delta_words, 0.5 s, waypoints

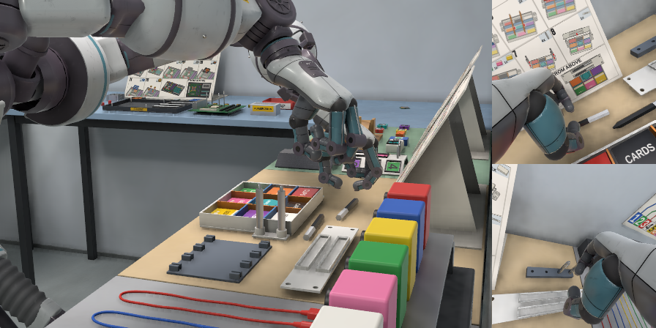R 117 245 1012, 1 100 -3, 64 -3 -77, 12, tips 24 35 133, 26 82 135, 9 54 92. L 195 364 1287, -5 99 -12, -92 -1 38, 9, tips 24 -37 134, 26 -79 135, 8 -54 93. Base. Camera 406, 0 23 97, 100 2 0

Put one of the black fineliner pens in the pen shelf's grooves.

R right 62 down 41 near 73 tipaway 1 tipright 1 open 1t500499500i500500500m500500500 L right 0 tipaway 0t500500500i500500500m500500500 B500500500
